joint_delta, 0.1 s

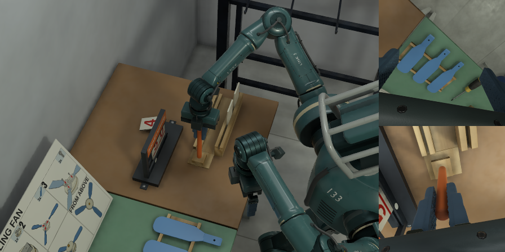R joints -23 128 17 113 -59 67 151, 398 -334 955, 1 2 -100, -86 50 0, 15. L joints 135 16 -94 90 -47 98 -104, 352 13 1149, 0 0 -100, 0 100 0, 110. Torso joints 313. Base. Camera 647 827 2571, -11 -59 -80, -98 20 -1

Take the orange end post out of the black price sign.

R494510503502498494508485 B500500500
